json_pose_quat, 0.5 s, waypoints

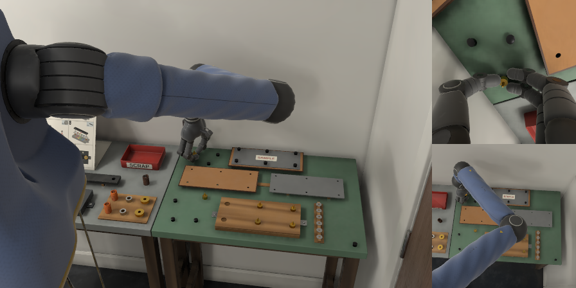R 754 -390 831, 11 0 -99, -79 61 -9, 10, tips 0 -17 159, 15 14 160, -15 16 160. Base. Camera -705 -554 1909, 82 5 -57, 4 -100 -3
{"arm": {"position": [0.754, -0.390, 0.831], "rotation": [0.047, -0.441, 0.896, -0.026], "gripper": 0.010, "thumb": [0.000, -0.017, 0.159], "index": [0.015, 0.014, 0.160], "middle": [-0.015, 0.016, 0.160]}, "base": [0.000, 0.000, 0.000]}

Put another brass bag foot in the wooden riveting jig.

{"arm": {"position": [0.755, -0.390, 0.831], "gripper": 0.000, "thumb": [0.000, -0.015, 0.157], "index": [0.015, 0.013, 0.159], "middle": [-0.015, 0.013, 0.159]}}
